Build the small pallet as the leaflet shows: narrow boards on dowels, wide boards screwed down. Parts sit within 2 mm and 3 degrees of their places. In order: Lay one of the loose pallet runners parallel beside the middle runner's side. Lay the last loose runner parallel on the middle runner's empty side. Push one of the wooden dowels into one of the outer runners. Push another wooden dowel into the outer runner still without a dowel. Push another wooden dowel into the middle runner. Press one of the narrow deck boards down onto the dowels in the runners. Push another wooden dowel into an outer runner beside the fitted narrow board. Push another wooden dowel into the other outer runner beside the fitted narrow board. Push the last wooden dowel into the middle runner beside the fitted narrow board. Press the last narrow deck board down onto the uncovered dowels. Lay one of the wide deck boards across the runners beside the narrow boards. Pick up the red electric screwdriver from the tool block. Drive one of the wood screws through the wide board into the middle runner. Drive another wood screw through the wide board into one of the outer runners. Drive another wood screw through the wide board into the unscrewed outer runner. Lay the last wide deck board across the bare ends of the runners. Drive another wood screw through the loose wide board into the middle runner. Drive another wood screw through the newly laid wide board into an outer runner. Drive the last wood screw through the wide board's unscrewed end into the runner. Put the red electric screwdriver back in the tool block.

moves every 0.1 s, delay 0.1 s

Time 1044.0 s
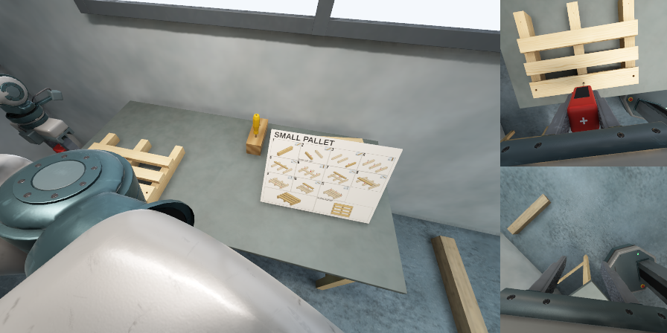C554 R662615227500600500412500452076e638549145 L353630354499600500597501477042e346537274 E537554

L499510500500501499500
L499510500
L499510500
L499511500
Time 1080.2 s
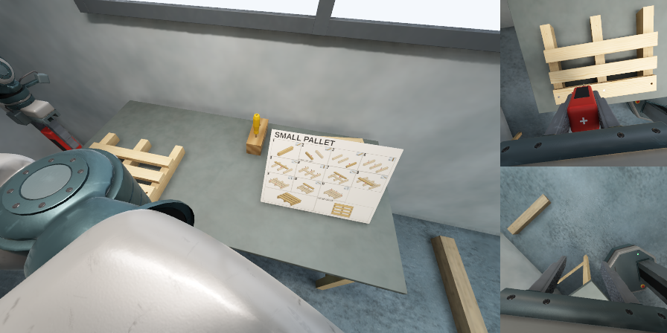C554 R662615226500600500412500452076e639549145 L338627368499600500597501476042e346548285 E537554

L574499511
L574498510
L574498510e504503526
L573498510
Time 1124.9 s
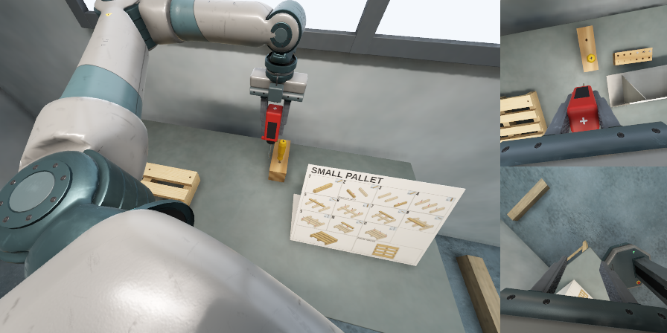C554 R660599225499600500412500452072e637547144 L514603361500600500597500476042e430539379 E537554

hold
hold
hold
hold
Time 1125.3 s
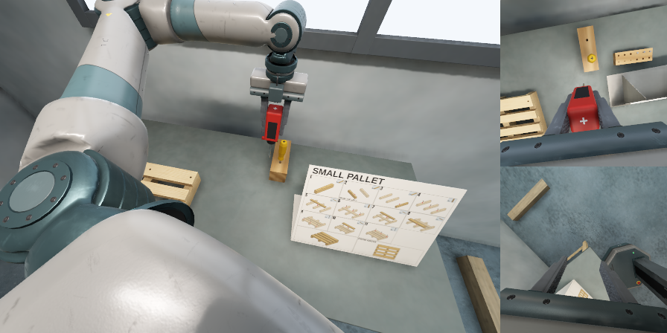C554 R660599225500600500412500452072e638547144 L514603361500600500597500476042e431539379 E537554

hold
L515504500500499500500
L532510501500498500500
L549515501
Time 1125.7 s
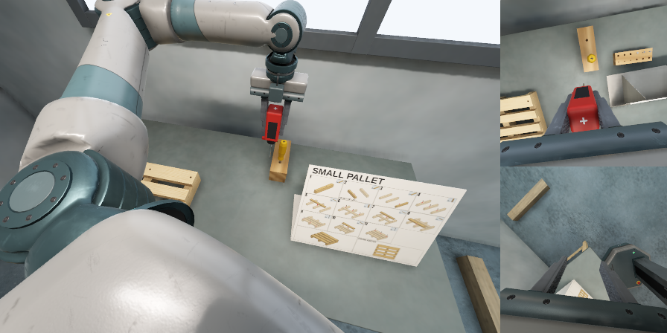C554 R660599225500600500412500452072e638547144 L514603361500600500597500476042e432539379 E537554

L558518502
L561519502
L562519501
L562519501e563508497
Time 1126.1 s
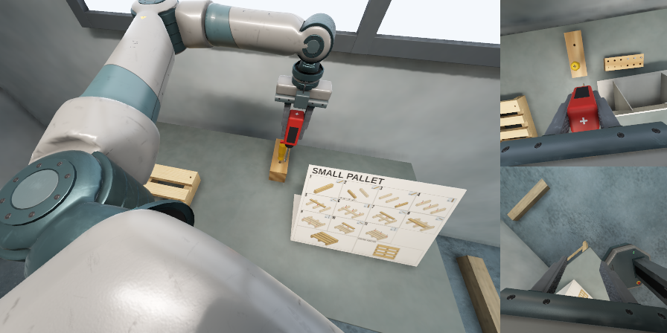C554 R660599225500600500412500452072e638547144 L530608362499600500597501478042e450541381 E537554

L562519502
L562519502
L563519502
L563520502
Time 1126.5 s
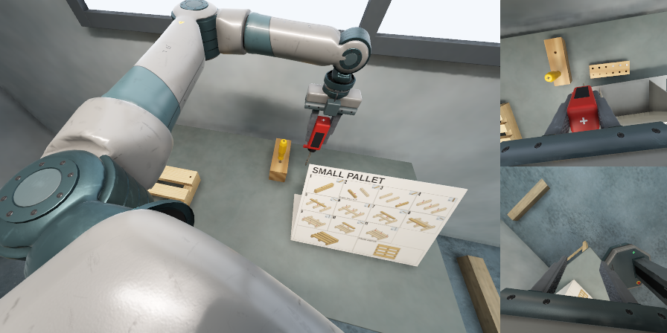C554 R660599225500600500412500452072e638547144 L553615363499600499597501478042e470544380 E537554

L562520502
L558520502
L553522502
L541524502e541515482
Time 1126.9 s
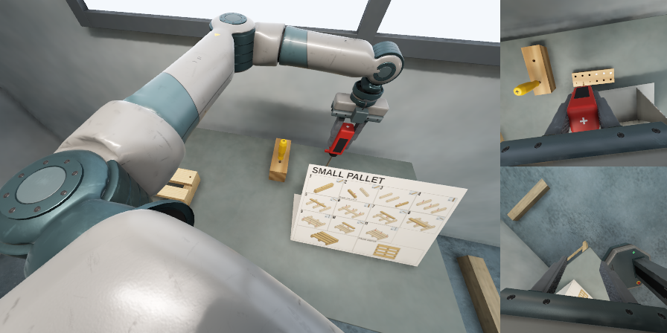C554 R660599225500600500412500452072e638547144 L573622363499600499597501478042e489549375 E537554

L528526501e529515486
Re501497502 L514518501
hold
L500502500
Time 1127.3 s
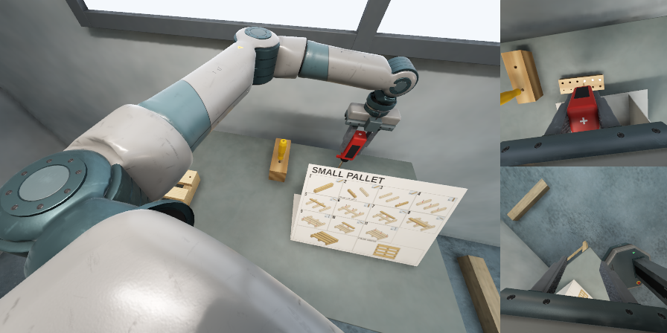C554 R660599225500600500412500452072e637547144 L584630364499600500597501478042e499553370 E537554

hold
hold
hold
L500504501
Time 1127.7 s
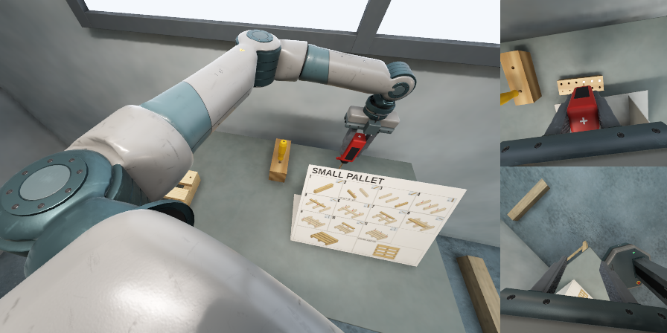C554 R660599225500600500412500452072e638547144 L585632364500600500597500478042e500554370 E537554

L500509501
L500512501
L499510501
L499509500
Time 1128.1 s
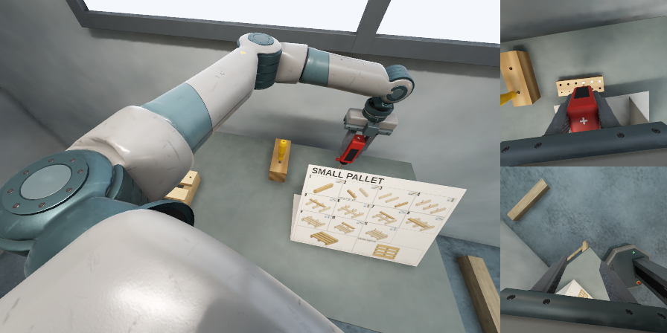C554 R660599225500600500412500452072e637547144 L585635364500600500597500478042e500556369 E537554

L498507500
L498505499
L498505500
hold
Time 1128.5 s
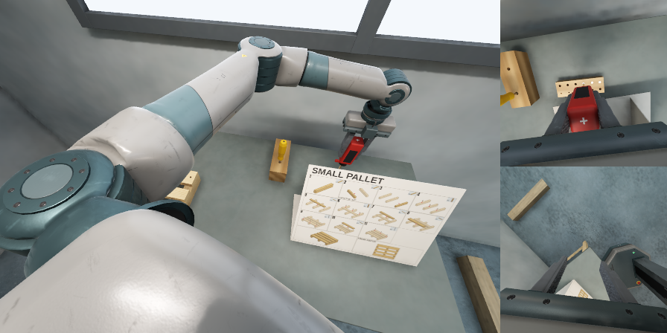C554 R660599225500600500412500452072e638547144 L585637364500600500597500478042e501557369 E537554

L498506500
L498504500
L498503500
L498494500
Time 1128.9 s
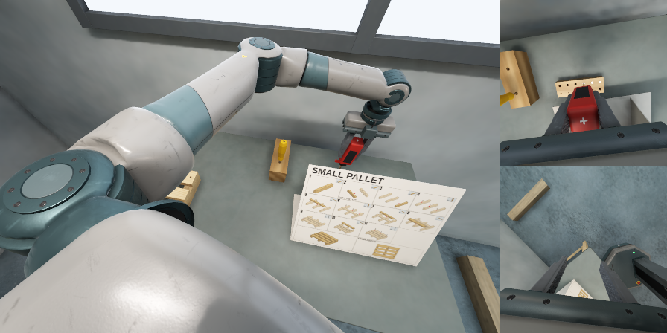C554 R660599225500600500412500452072e638547144 L585637364500600500597500478042e501557369 E537554

L498482500
L499464500
L499448499
L498444499
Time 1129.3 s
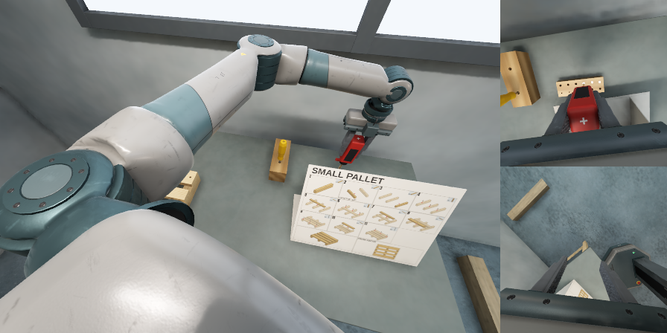C554 R660599225499600500412500452072e637547144 L585633364500600500597500478042e500555369 E537554

L498447499e502470499
L498463500
L498479500
hold
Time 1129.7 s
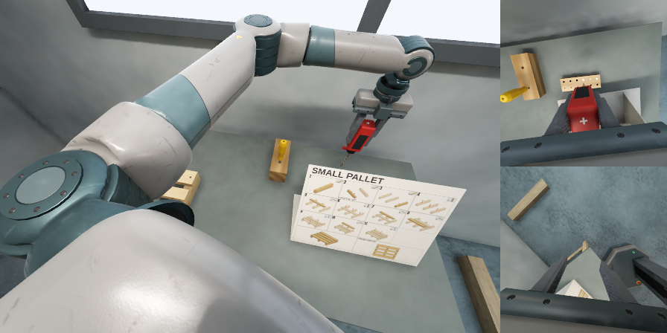C554 R660599225500600500412500452072e638547144 L585617364500600500597500478042e500546370 E537554

hold
hold
hold
L499513499
L499529500
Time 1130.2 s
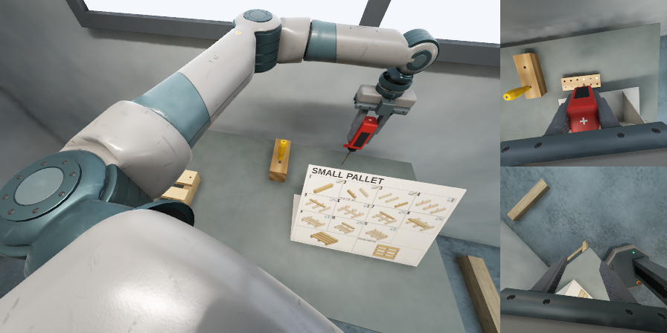C554 R660599225500600500412500452072e637547144 L585616364500600500597500478042e500545370 E537554

L499543500
L499546500
L499539499
L498530499
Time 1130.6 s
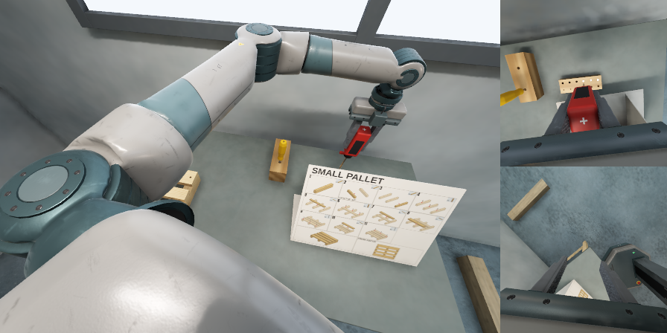C554 R660599225500600500412500452072e637547144 L585627364500600500597500478042e500552370 E537554

L498519499
L498513499
L498509499
L499508499e502503498
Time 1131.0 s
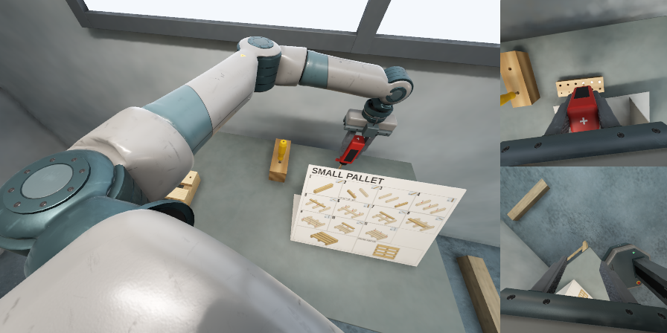C554 R660599225500600500412500452072e637547144 L585636364500600500597500478042e500557369 E537554

L499505500
hold
L498503500
hold
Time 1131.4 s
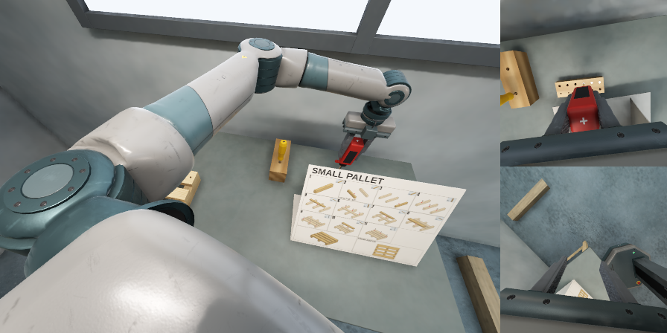C554 R660599225500600500412500452072e638547144 L585637364500600500597500478042e501558369 E537554

hold
hold
L498504500
hold
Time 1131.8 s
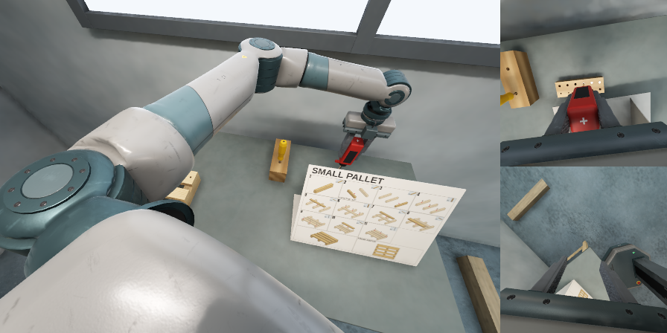C554 R660599225500600500412500452072e638547144 L585637364500600500597500478042e501558369 E537554

L498504499
L498503499
L498499499
L498494500
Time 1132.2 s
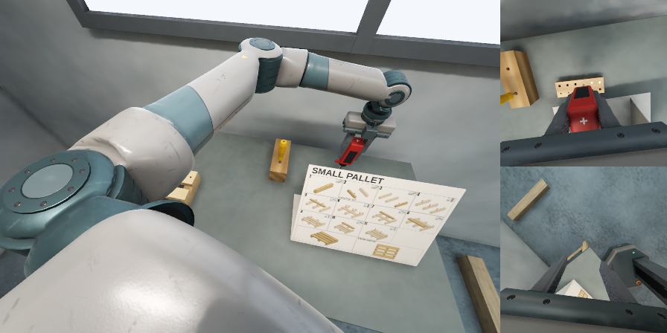C554 R660599225500600500412500452072e638547144 L586637364500600500597500478042e501558369 E537554

L498488500
L498482500
L498478499
L498477499
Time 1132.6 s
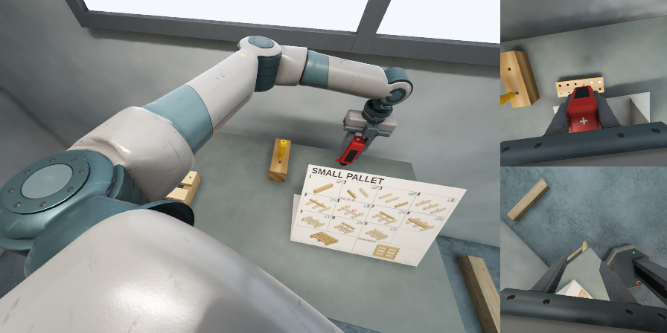C554 R660599225499600500412500452072e637547144 L585635364500600500597500478042e500556369 E537554

L498471499
L499464500
L499457500e502475499
L498457499
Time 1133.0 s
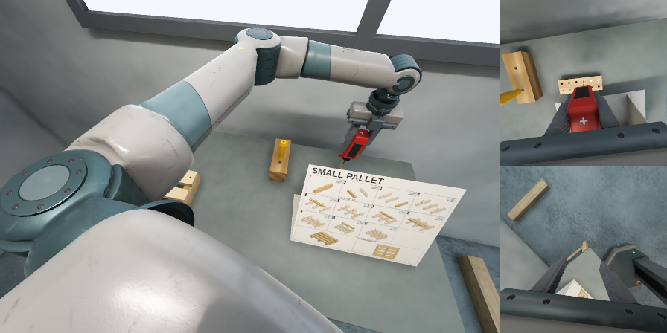C554 R660599225500600500412500452072e637547144 L585627364500600500597500478042e500552370 E537554

L498467499
L498480499
hold
hold
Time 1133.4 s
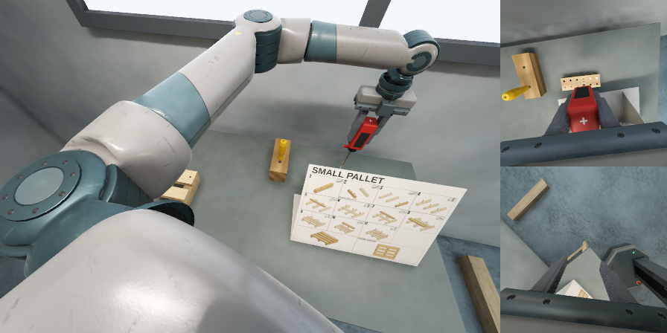C554 R660599225500600500412500452072e638547144 L585616364500600500597500478042e500545370 E537554

L499498500
hold
L489498497
L471498493
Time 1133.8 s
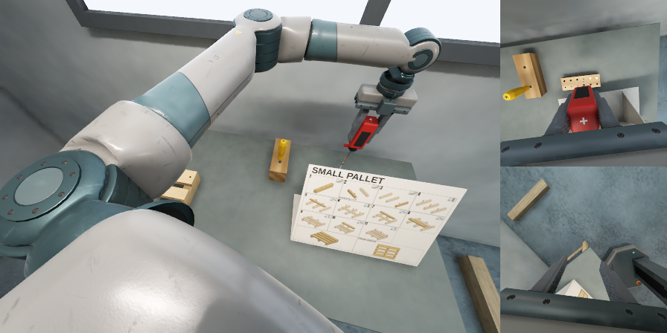C554 R660599225500600500412500452072e637547144 L585615364500600500597500478042e500545370 E537554

L451498489
L437498488
L430498488e441497520
L427498491
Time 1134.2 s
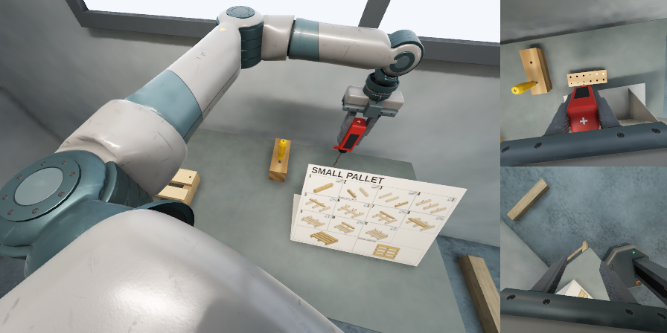C554 R660599225499600500412500452072e637547144 L576615362500600501597500478042e488545375 E537554

L426498494
L425499497
L425499500
L425499502
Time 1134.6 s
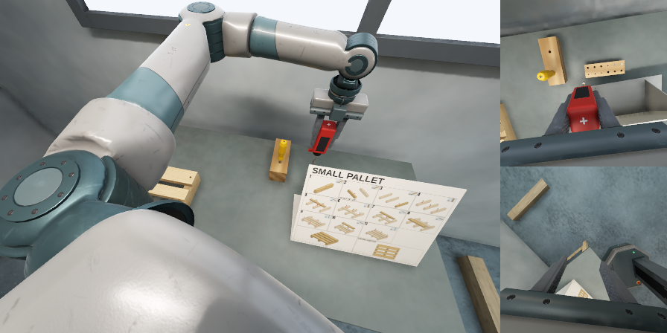C554 R660599225499600500412500452072e638547144 L551615359501600501597499478042e468544380 E537554

L425499504e430499501
L425499504
L425499505
L425499504
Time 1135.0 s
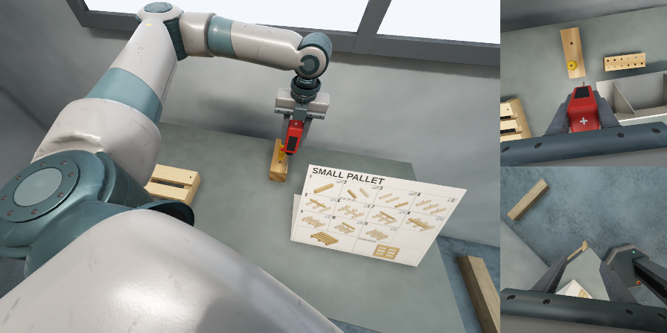C554 R660599225499600500412500452072e638547144 L531616360501600500597499478042e445545381 E537554

L425499505
L425499504
L425499505
L426499504
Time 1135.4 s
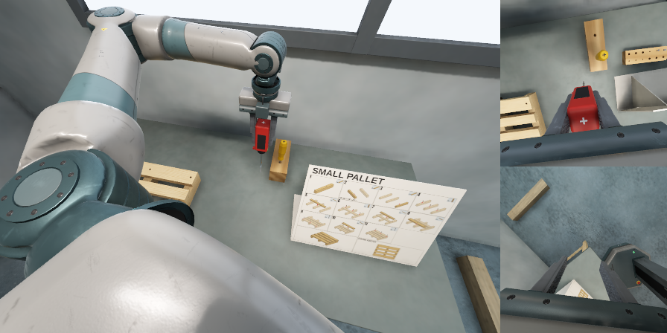C554 R660599225499600500412500452072e638547144 L507616362500600500597500478042e420546376 E537554

L426499504
L426499504
L427498504
L427498505
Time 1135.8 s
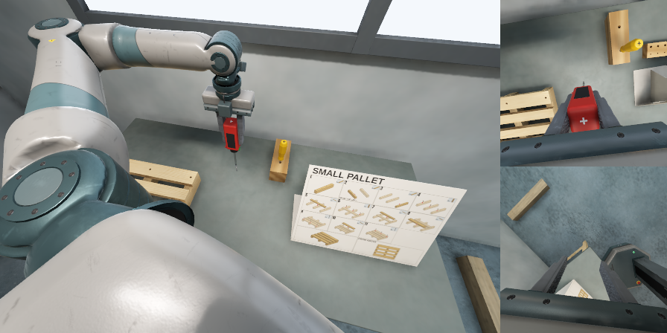C554 R660599225500600500412500452072e638547144 L484616363500600500597500478042e395548365 E537554

L427498504
L427499504
L427499504
Re501499502 L427499504e452507438
